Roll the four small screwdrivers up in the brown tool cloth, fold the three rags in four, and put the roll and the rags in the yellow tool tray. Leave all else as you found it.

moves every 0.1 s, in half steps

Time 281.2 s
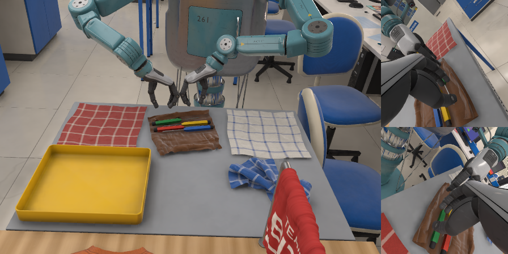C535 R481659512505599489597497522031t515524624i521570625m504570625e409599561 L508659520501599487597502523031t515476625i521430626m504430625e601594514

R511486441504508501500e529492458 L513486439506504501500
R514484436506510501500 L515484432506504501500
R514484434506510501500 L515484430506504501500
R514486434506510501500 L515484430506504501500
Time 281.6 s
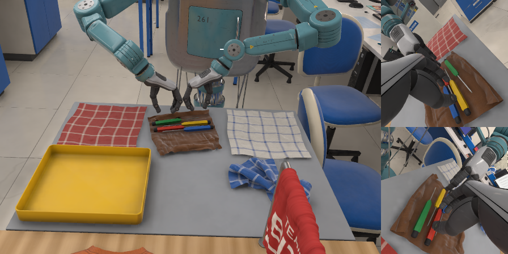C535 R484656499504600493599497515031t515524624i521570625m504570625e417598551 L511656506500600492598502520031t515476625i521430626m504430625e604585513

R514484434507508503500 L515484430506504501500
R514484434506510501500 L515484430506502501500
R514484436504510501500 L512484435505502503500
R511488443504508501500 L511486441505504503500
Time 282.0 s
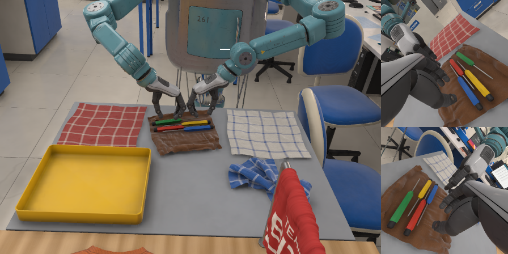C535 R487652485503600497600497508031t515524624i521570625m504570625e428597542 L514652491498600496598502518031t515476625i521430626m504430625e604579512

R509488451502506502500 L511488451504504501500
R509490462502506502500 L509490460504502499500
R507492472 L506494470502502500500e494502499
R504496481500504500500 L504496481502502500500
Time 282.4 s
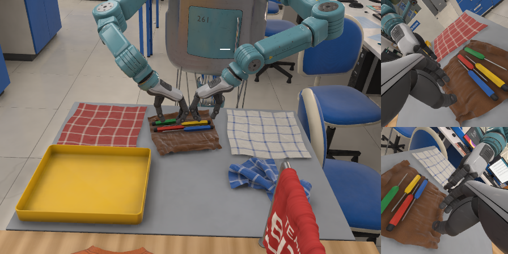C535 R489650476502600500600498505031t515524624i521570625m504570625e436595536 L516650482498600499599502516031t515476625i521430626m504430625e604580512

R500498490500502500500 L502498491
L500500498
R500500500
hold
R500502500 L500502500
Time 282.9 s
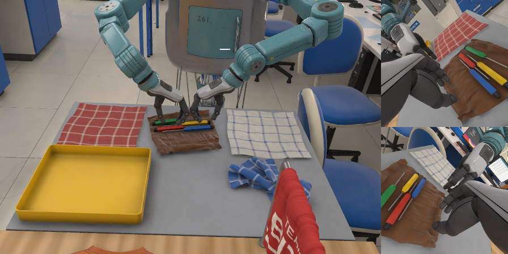C535 R489650475502600500600498504031t515524624i521570625m504570625e438594536 L516650481498600500599502516031t515476625i521430626m504430625e603580512

R502514500e506534501 L498512500e509554506
R502530500e513576504 L498530500e516612511
R500546500502500500500e515598505 L504546499e513632514
R498544498e515592503 L504544497e507622513
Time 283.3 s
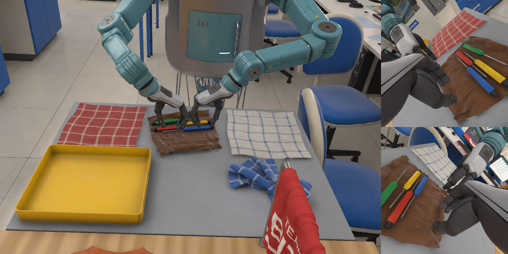C535 R489656475503600500600497504031t515524624i521570625m504570625e440607536 L516656481498600500599502516031t515476625i521430626m504430625e605599514

R498532500e513580502 L500532500e498606513
R500514500e515554503 L500514500e492580514
Re513524502 Le492542512
hold
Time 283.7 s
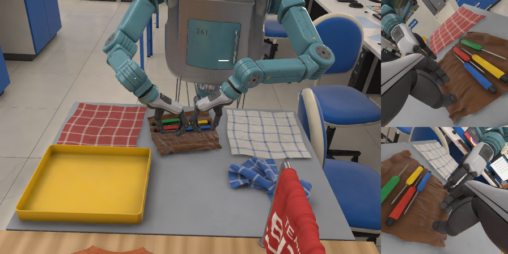C535 R489660475503600500600497504031t515524624i521570625m504570625e442619537 L517660481498600499599502516031t515476625i521430626m504430625e604616517

R500500502
hold
hold
R501502494 L501502496
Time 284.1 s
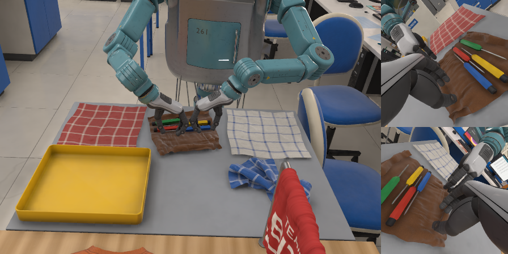C535 R489660475503600500600497504031t515524624i521570625m504570625e443619537 L517660481498600499599502516031t515476625i521430626m504430625e604616517

R504506487 L502506487
R506508478 L502508479
R507510472498500502500 L505510475
R507510472 L505510473
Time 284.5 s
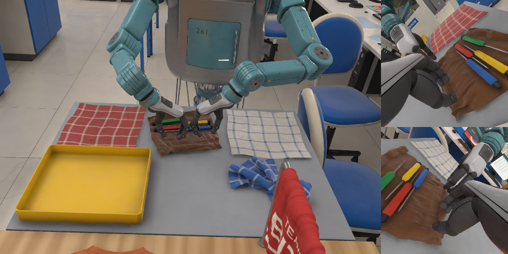C535 R490661472503600500600497504031t515524624i521570625m504570625e447617534 L517661478498600500599502516031t515476625i521430626m504430625e603616517

R505510475 L505510475
R504508479 L504508481
R503504485 L502506487
R503502493 L500504492
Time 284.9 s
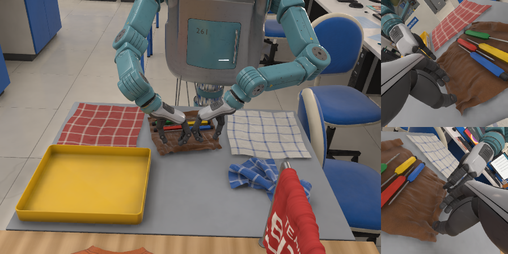C535 R491663467502600500600498504031t515524624i521570625m504570625e453613531 L518663473498600500599502516031t515476625i521430626m504430625e601616516

R500502498
hold
hold
R500500508500494500500 L500500508500496500500
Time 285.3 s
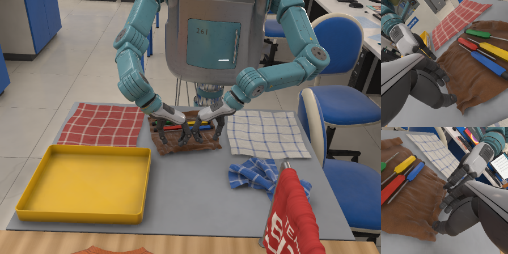C535 R491663466502600500600498504031t515524624i521570625m504570625e453613530 L518663472498600499599502516031t515476625i521430626m504430625e601616516

R498500519500488500500 L499500518500494500500
R495502527500484500500 L499502527500494500500
R494504534500482500500 L498504531500492500500
R495508538500480500500 L497508535500492500500
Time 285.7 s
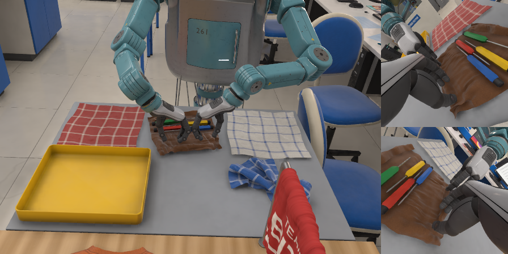C535 R490664471502600500599498515031t515524624i521570625m504570625e450615533 L518664477498600499598502521031t515476625i521430626m504430625e604618518

R493510538500482500500 L495510538500494500500
R493512538502488500500 L495512538502496500500
R493514536502494500500 L497512535
R492520534 L494518532500498500500
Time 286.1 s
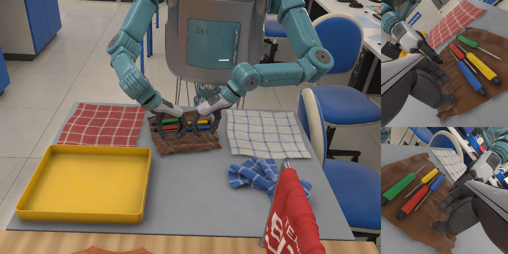C535 R488666479501600500597499524031t515524624i521570625m504570625e445621537 L517666485498600500597502524031t515476625i521430626m504430625e606620520

R492526530 L492524530
R494520523 L492518524
R498508519 L496506519
R497500515 L497500515
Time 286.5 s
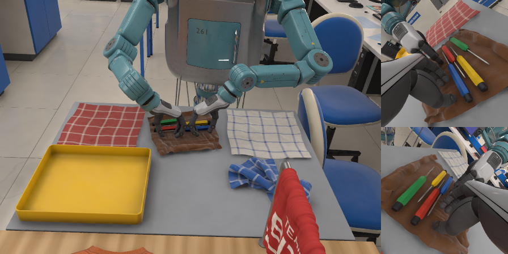C535 R487670485501600500597499524031t515524624i521570625m504570625e441625541 L515669491498600499597502525031t515476625i521430626m504430625e607623522

R495500515 L497500515
R495500515 L497500515
R497500515 L497500515
R497500515 L497500515
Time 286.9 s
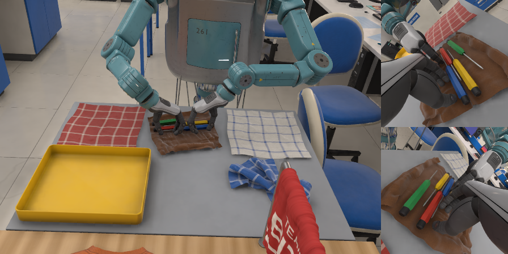C535 R486670488502600500597498524031t515524624i521570625m504570625e438627544 L515669494498600499597502525031t515476625i521430626m504430625e607624522

R497500515 L496500513
R496500511 L496500511
R498500509 L496500511
R499500506
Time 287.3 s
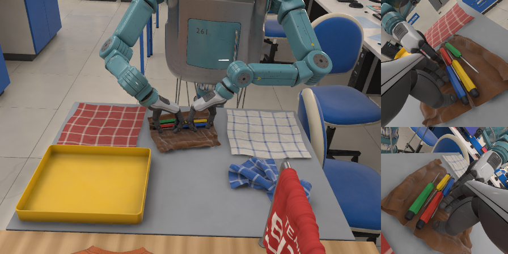C535 R486670490502600500597498524031t515524624i521570625m504570625e437628546 L514669496498600499597502525031t515476625i521430626m504430625e607624523

R499500504 L499500504
hold
hold
hold
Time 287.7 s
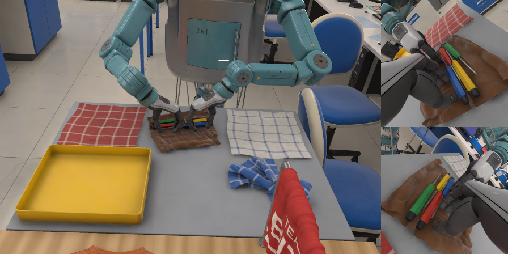C535 R485670491502600500597498524031t515524624i521570625m504570625e436628546 L514669497498600499597502525031t515476625i521431626m504430625e607624523

R501492496 L500498498t500502500i500498500m500499500
R502486489 L501496494t500507500i500493500m500493500
R503482483 L500494492t500512500i500488500m500488500
R504480477 L498496492i500490500
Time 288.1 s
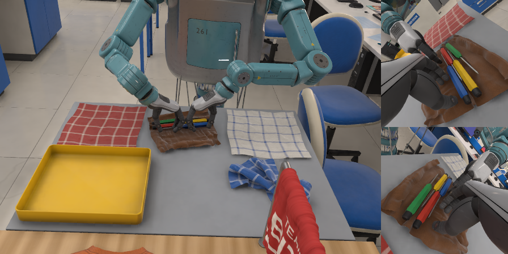C535 R486668489501600501597498524031t515524624i521570625m504570625e437627545 L514669496498600499597502525043t515482625i521424626m504424625e607624522

R506482468 L495496495m500492500
R511488461500504500500 L493494497
R514494457500508500500 L493496497m500496500
R516494454498510500500 L493498497502500498500m501500500
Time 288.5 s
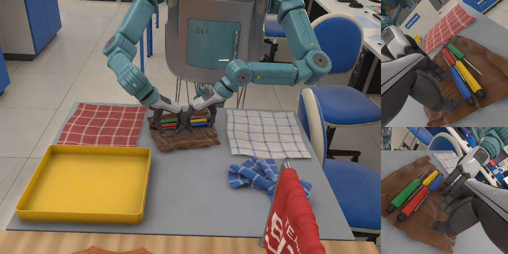C535 R488665482502600501598498521031t515524624i521570625m504570625e442622539 L513668495498600499597502525056t515488625i521418626m504416625e606623522

R518494458498508500500 L491498498m500501500
R520496466500506500500 L487498498500500500500
R522500477500504500500 L483498497
R526502489498504500500 L475500497e478494490
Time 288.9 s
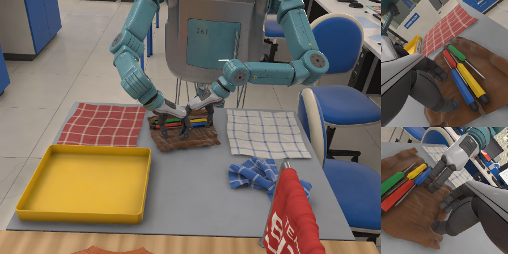C535 R492664474502600501599498517031t515524624i521570625m504570625e449618534 L510667494498600500597502525056t515489625i521418626m504417625e603623521

R532506498 L464502495
R537510501 L456504492
R533514502 L462506493
R525516501 L473506497
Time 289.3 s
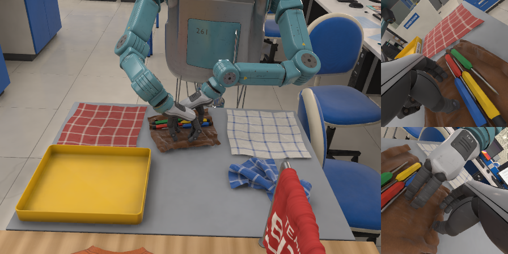C535 R499666474502600500599498516031t515524624i521570625m504570625e453619533 L502668493499600500597501525056t515489625i521418626m504417625e595623519

R515520501 L484506501
R511522502 L491506506
R505518503 L497506505
R502512502 L497504505
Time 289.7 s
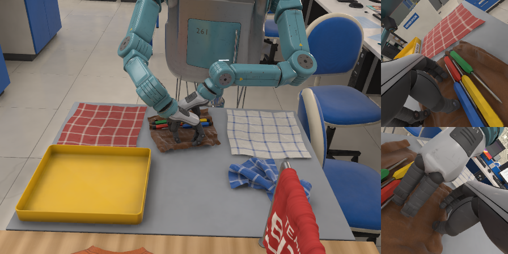C535 R502670474502600500599498516031t515524624i521570625m504570625e455620534 L500669494498600500597502525056t515489625i521418626m504417625e593624519

hold
R500504500
hold
Rt499500500
hold
R502504498
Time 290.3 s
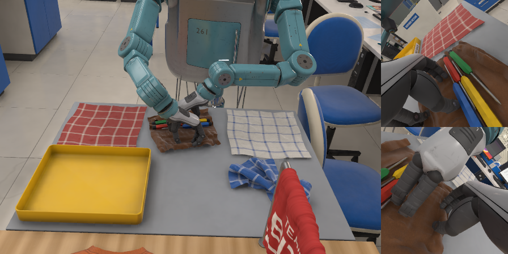C535 R502670474502600500599498516031t515524624i521570625m504570625e456620534 L499670494498600500597502525056t515489625i521418626m504417625e593624519

R501504494
R502504491
R502504489
R502504489
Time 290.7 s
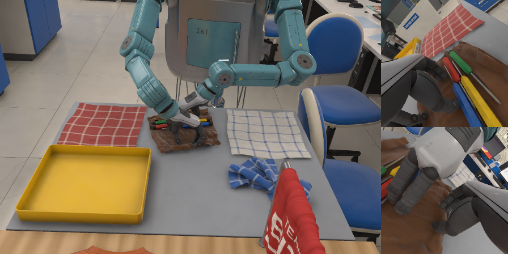C535 R502670473502600500599498516031t516524624i521570625m504570625e458618532 L499670494498600500597502525056t515489625i521418626m504417625e593624519

R502504487
R503504485
R503504485t498499501
R502504487
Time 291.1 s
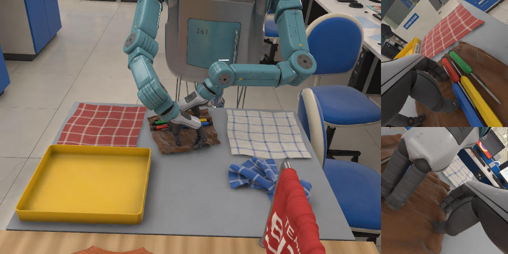C535 R503670470502600500599498516030t516525624i521570625m504570625e461615530 L500670494498600500597502525056t515489625i521418626m504417625e593624519

R502506487t497498501
R502506489
R502506491
Rt496498500
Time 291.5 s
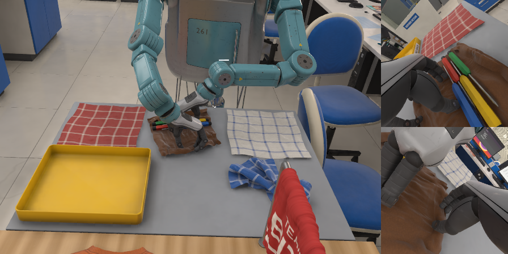C535 R503670468502600500599498516031t516524625i521570625m504570625e466611528 L500670494498600500597502525056t515489625i521418626m504417625e593624519

R499506496
hold
Rt496497499
hold
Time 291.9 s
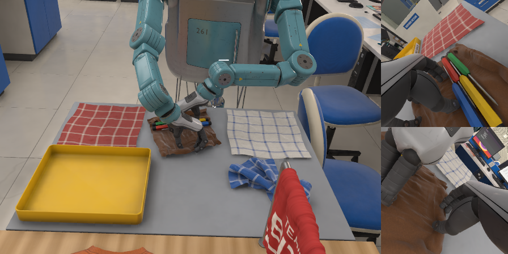C535 R503670468502600500599499516031t515524625i521570625m504570625e467610528 L499670494498600500597502525056t515489625i521418626m504417625e593624519

hold
hold
Rt499499500i500499500m500499500
Rt501505499i500496499m500498499
Rt502509499i500494499m500496499
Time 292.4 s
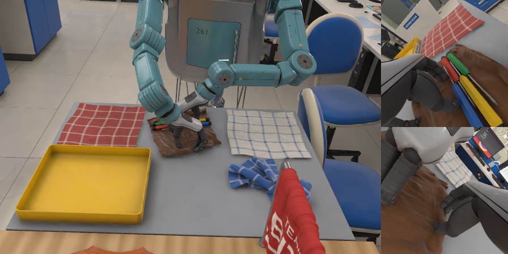C535 R503670468502600500599498516030t514524624i521569625m504569625e467610528 L499670494498600500597502525056t515489625i521418626m504417625e593624519

R500498500t502511498i500494498
R500490500t501507499i500496499
R500484502t500502500i500498500m500498500e485498497
R500482502t499498501i500500501m500499500e484496499
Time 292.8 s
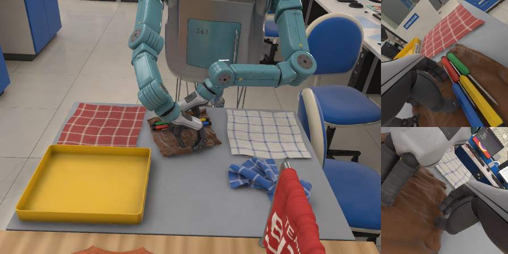C535 R504669468502600500599498516016t516533622i521563624m504566624e465610528 L499670494498600500597502525056t515489625i521418626m504417625e593624519

R502486502t499490502i500507502m500504501e490498500
Rt499491502e496500501
hold
hold
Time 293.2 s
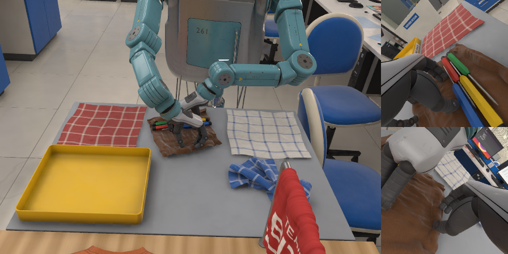C535 R504667468502600500599498516030t515524624i521569626m504570625e464610528 L499670494498600500597502525056t515489625i521418626m504417625e593623519

hold
R503496506500498500500t500499500i500501500m500501500
R509494513500494502500t500494500i500507500m500507500
R514494520501492506500t500488500i500512500m500512500
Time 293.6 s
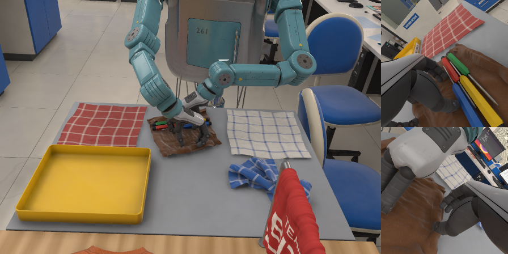C535 R505666470501600500598499518038t515521625i521574626m504574625e463611528 L499670494498600500597502525056t515489625i521418626m504417625e593623519

R517496525499490506500t500484500i500515500m500515500
R517498525499490506500m500511500
R514500522499492504500
R513506516
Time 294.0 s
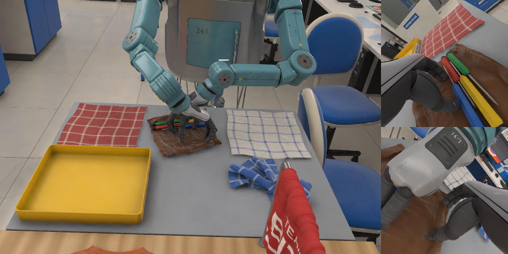C535 R508666474497600499597503525065t515507625i521586626m504587625e461614530 L499670494498600500597502525056t515489625i521418626m504417625e593623519

R508512509
R505516505
R505518503
R502516502
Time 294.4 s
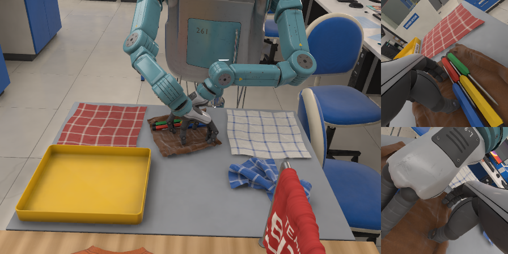C535 R509669476497600499597503524065t515506625i521586626m504587625e461616531 L499670494498600500597502525056t515489625i521418626m504417625e593623519

R502510500
R502504498
R503502495
R502502491
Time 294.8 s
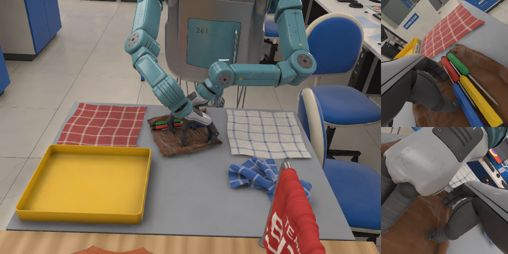C535 R510670475497600499597503525065t515506625i521586626m504587625e462616531 L499670494498600500597502525056t515489625i521418626m504417625e593623519

R502502489
R504502489i500501499
R504502487
R504502487
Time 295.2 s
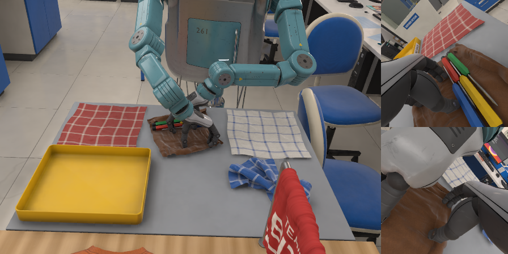C535 R510670473497600499597503525066t515506625i521587625m504587625e466613529 L499670494498600500597502525056t515489625i521418626m504417625e593623519

R504502487
R502502489e519476490
R502500491i500500501e515478491
R501500494e513484495
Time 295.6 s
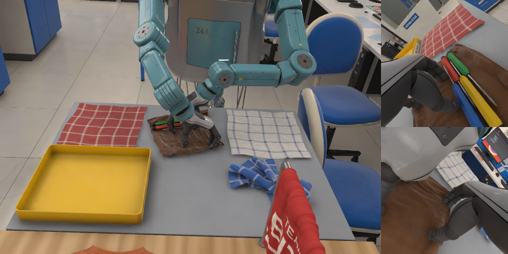C535 R511670471497600499597503525066t515506625i521588625m504587625e470608527 L499670494498600500597502525056t515489625i521418626m504417625e593623519

Rm500501500e511490496
hold
R500502498
hold
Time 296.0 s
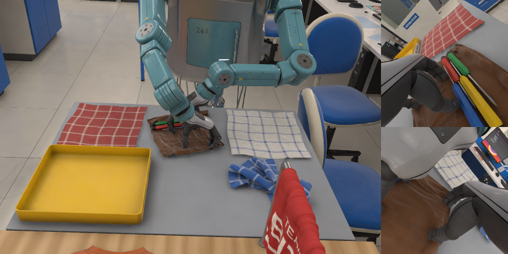C535 R511670470497600499597503525066t515506625i521588626m504587625e472606527 L499670494498600500597502525056t515489625i521418626m504417625e593623519

Rt501503500i500499500m500499500
Rt501508500i500496500m500497500
Rt501512500i500493500m500495500
R498496500t500508500 L502496498
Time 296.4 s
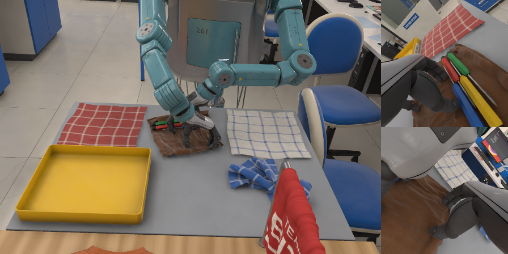C535 R511670470497600499597503525053t516515625i521583626m504584625e472606527 L499670494498600500597502525056t515489625i521418626m504417625e593623519

R492486500m500496500 L503488495
R484476501t500502500i500497500m500496500 L507480495
R478470502t500495500i500501500m499500500e449498500 L511476496
R478474504t500489500i500507500m500506500 L511478496
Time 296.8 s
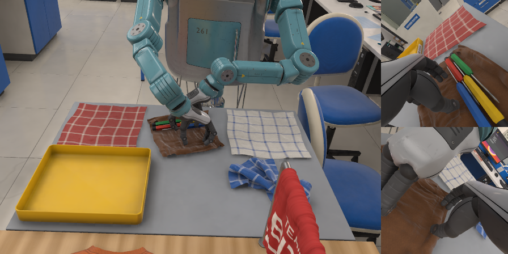C535 R508666470497600499597503525049t515516625i521580626m504580625e465607527 L501666493498600500597502525056t515489625i521418626m504417625e594622518

R489486504
hold
hold
R496498501t500501500i500501500m500500501 L502500502i500501500
